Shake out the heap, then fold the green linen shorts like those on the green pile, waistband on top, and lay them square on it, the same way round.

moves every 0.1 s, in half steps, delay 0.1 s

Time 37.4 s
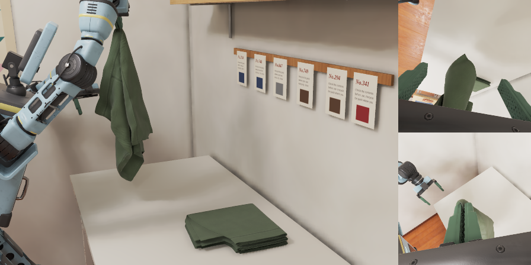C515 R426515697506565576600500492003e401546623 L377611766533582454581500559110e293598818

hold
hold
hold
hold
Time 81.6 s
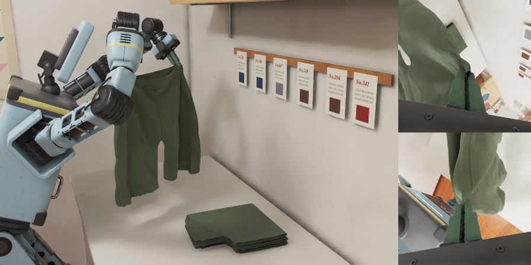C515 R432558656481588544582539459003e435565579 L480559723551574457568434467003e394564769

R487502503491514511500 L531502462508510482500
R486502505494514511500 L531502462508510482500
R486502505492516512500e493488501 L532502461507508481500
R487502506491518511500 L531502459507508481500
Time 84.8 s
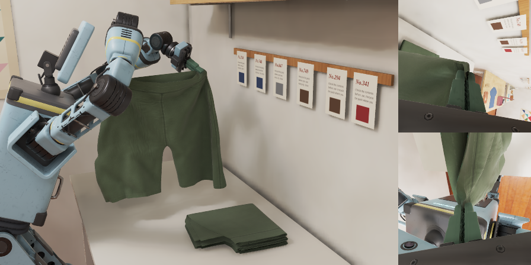C515 R424560662470589533544544422003e434559583 L501560691571555456523423441003e402567748

hold
hold
hold
hold
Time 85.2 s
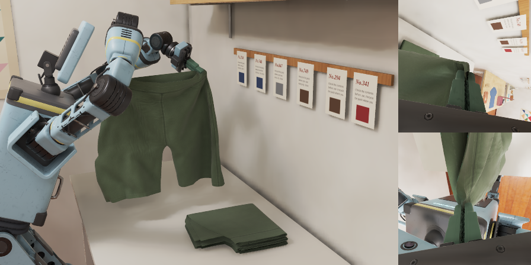C515 R424560662470589533544544422003e434559583 L501560691571555456523423441003e402567748

hold
hold
hold
hold
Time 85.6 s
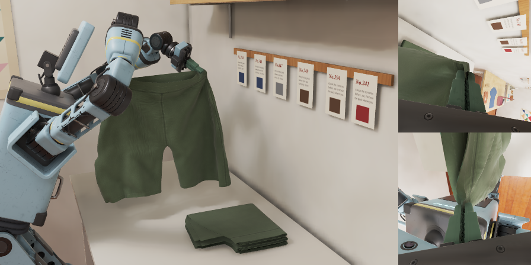C515 R424560662470589533544544422003e434559583 L501560691571555456523423441003e403567748

hold
hold
hold
hold
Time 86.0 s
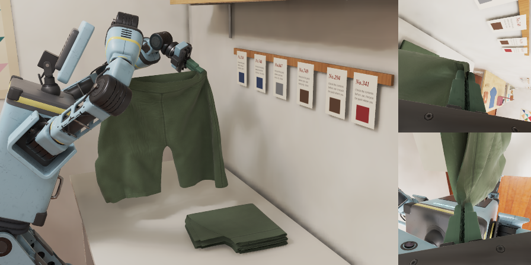C515 R424560662470589533544544422003e434559583 L501560691571555456523423441003e403567748

hold
hold
hold
hold
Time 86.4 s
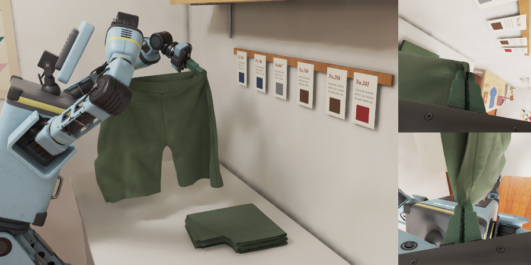C515 R424560662470589533544544422003e434559583 L501560691571555456523423441003e403567748

hold
hold
hold
hold
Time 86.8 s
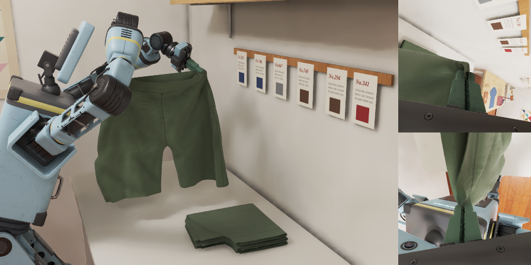C515 R424560662470589533544544422003e434559583 L501560691571555456523423441003e403567748

hold
hold
hold
hold
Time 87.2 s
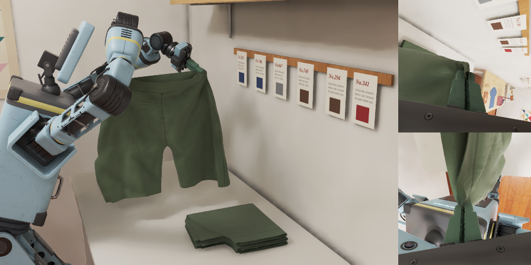C515 R424560662470589533544544422003e434559583 L501560691571555456523423441003e403567748

hold
hold
hold
hold
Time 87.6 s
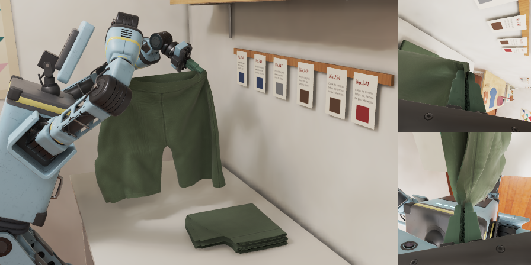C515 R424560662470589533544544422003e434559583 L501560691571555456523423441003e403567748

hold
hold
hold
R495514507 L501514507
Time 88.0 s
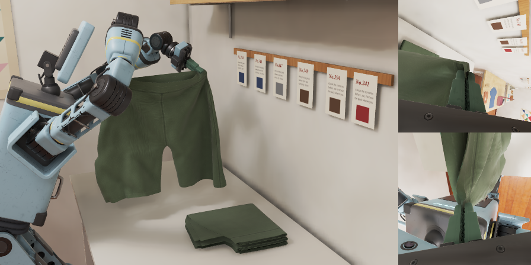C515 R424560662470589533544544422003e434559583 L501560691571555456523423441003e402567748

R493532514 L498532515
R493550522 L496550525
R490562528e508516493 L495562531
R487566533501500502500 L492568534
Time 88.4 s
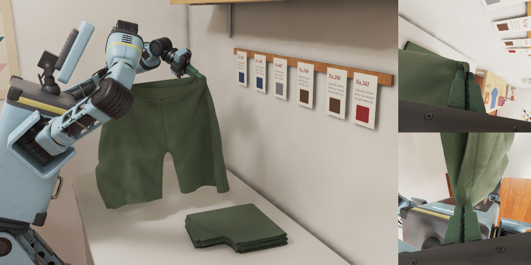C515 R422569666470589533544544422003e435561583 L500568695571555456523423441003e403571755

R485562534 L489564536
R485560534 L489562539
R485560537 L489560539e484528554
R485558540 L489560542503500500500e483526550
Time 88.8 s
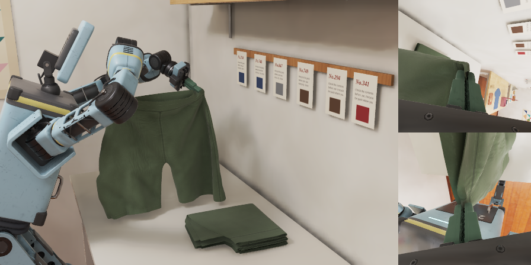C515 R419582673470589534544545422003e438565584 L498582703571554456522423441003e401580768

R483556541 L487558543
R483558541 L487560543504500502500
R483558541 L486558544505500503500
R482558543 L486560544505500503500
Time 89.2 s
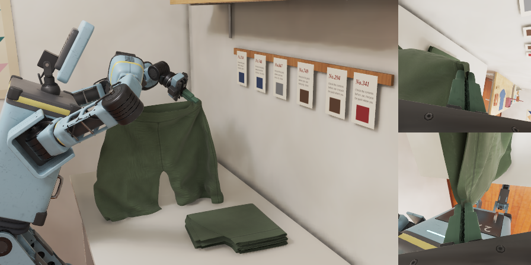C515 R416595682470589534544545422003e442567589 L495595712571556457523424439003e398586778

R483556544498502501500e515504538 L487558546505500503500
R481556546e513500542 L486556547507500505500
R480554547500500503500 L484556549507502505500
R481554548500500503500 L484556549508502503500
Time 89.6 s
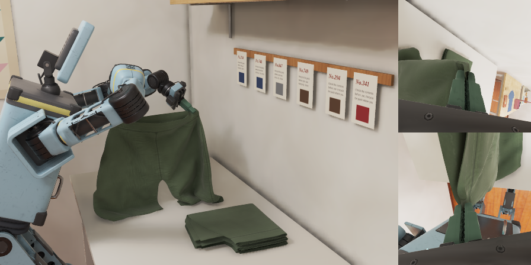C515 R412608692470589534543544422003e445568597 L491607721568560459525428435003e393593786

R481556548 L484558549510500505500
R480552550498502501500 L484554551509500508500
R480552553 L482554553509502508500e477512525
R480552553 L481552554511502506500
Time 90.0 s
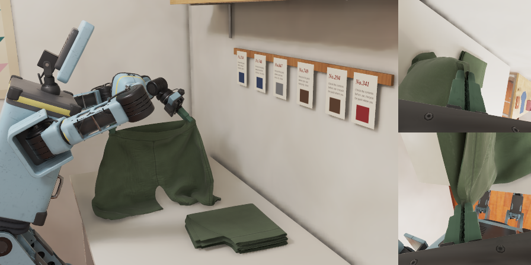C515 R408619703469589533542544421003e448570609 L488619732565566462528433431003e388598792

R478552554500502503500 L481552557514500507500
R479550555 L481552557512500508500
R478548557498502501500 L481552557512502508500
R476548558498502501500 L479550558514502509500
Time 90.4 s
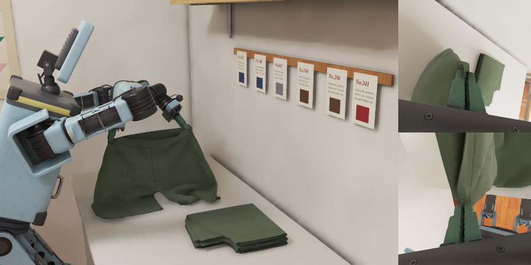C515 R404630714468589533541544420003e449573623 L483630744561573467530441425003e383601798

R476548558500502503500e491510569 L478548560516502510500
R478546560e490514570 L476546561516502510500
R478544562498502501500 L478546562516502510500
R476544564498504501500 L476546564515502511500e481500514
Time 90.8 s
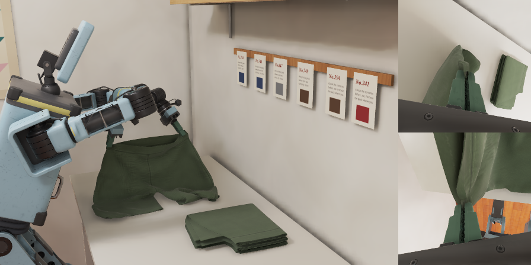C515 R399641727467589533540544420003e448576638 L478641756555580475532452418003e379603802

R475542565 L476542566516502512500
R475540565500502503500 L476540566518502511500
R474542568 L475542565519504513500
R474538571498502501500 L474538568519502513500
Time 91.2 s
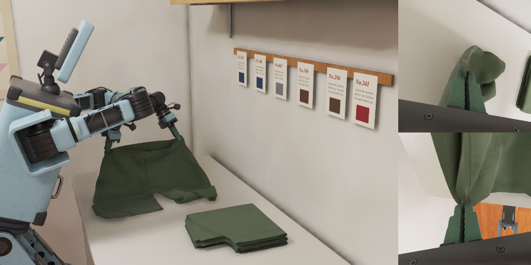C515 R393650741467589532538544419003e444582653 L473650771547587484534466413003e375604804

R474536568498504501500 L473534566519502513500
R478530557 L478528557516502510500
R485520540 L485520540511502506500
R492510521 L493510519
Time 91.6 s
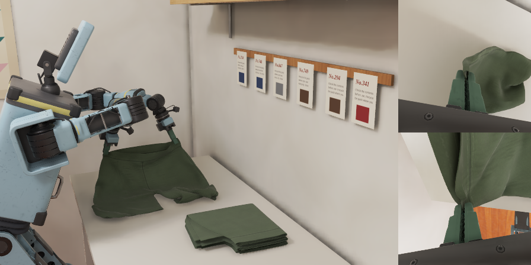C515 R388657754467589532536543418003e437589666 L468657784539592494535479409003e372605806

L497502505503500500500
L500498500
hold
hold
hold
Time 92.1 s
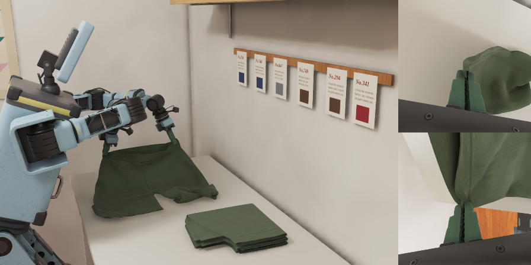C515 R387658756467589532536544418003e435590669 L467658785538592496535481408003e371605807

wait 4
R500500500 L502500499
R502500499 L503500497 B500501500
R503500495 L503500495 B500503500
R503500492 L502500493 B500505500
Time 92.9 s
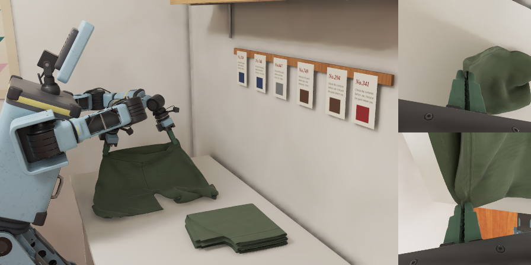C515 R388658756467589532536544418003e435590669 L467658785538592496535481408003e371605807

R502500490 L503500492e507492496 B500506500
R502500487 L505500488 B500507500
R504500483 L505498485 B500508500
R505500482 L507500483 B500509500
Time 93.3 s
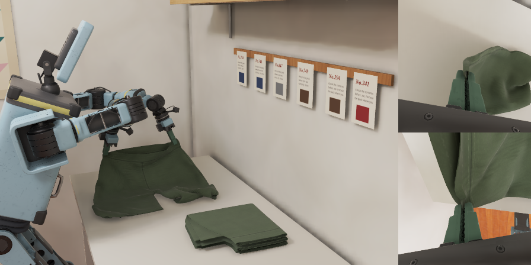C515 R388658756467589532536544418003e436589669 L467658785538592496535481408003e372604808

R507500481 L508500482 B500510500
R508500479 L508500479 B500512500
R509500476 L509498476 B500513500
R507500475 L510500475 B500513500
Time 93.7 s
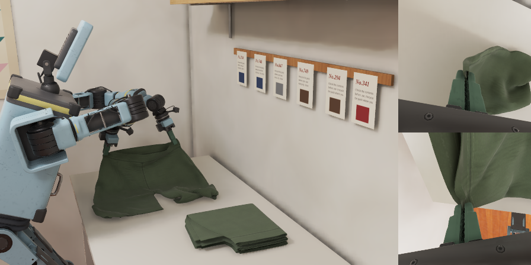C515 R388658756467589533536544418003e437588670 L467658785538592496535481408003e372604811

R509500474 L510500472 B500514500
R509500471 L512500471 B500515500
R510500469 L510498472 B500515501
R510500469 L512500471 B500516501
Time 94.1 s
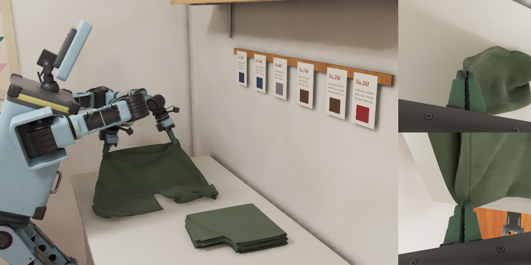C515 R388658756467589533536544418003e438587671 L467658785538592496535481408003e374604814

R510500469 L513500470 B500516500
R510500469 L512500468 B500517500
R510498469 L512498471 B500517500
R510498469 L512498471e520492483 B500517500
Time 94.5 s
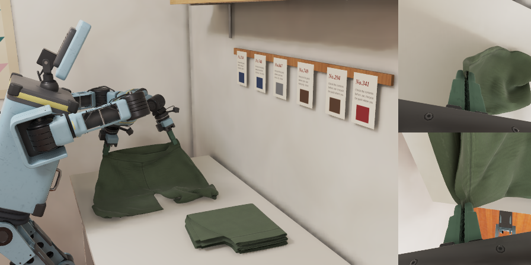C515 R388658756467589532536544418003e438586671 L467658785538592496535481408003e375604818

R510500469 L512500471 B500516500
R509500468 L512500468 B500516500
R510500469 L510502469 B500516500
R510500472 L510500472 B500515500
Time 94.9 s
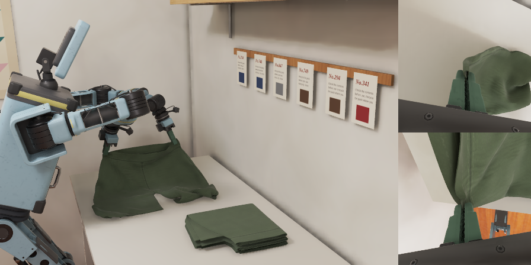C515 R388657756467589533536544418003e438585672 L467658785538592496535481408003e376604821

R507502472 L510500475 B500514500
R509500474 L512500474 B500514500
R509500474 L510498475 B500513500
R507500478 L508498479 B500512501
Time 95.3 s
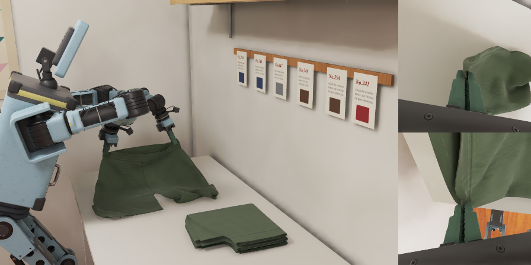C515 R388658756467589533536544418003e438584672 L467658785538592496535481408003e378604823

R506500479 L507500481 B500511501
R505500482 L507500481 B500510500
R505500482 L507500483 B500509500
R505500485 L507498486 B500507500
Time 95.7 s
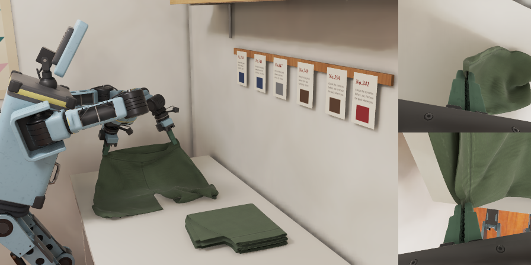C515 R387658756467589532536544418003e437584672 L467658786538592496535481408003e378604825

R504500489 L506498489 B500506500
R502500490 L505500490 B500505500
R502500493 L503500495 B500503500
L500500497 B500502500
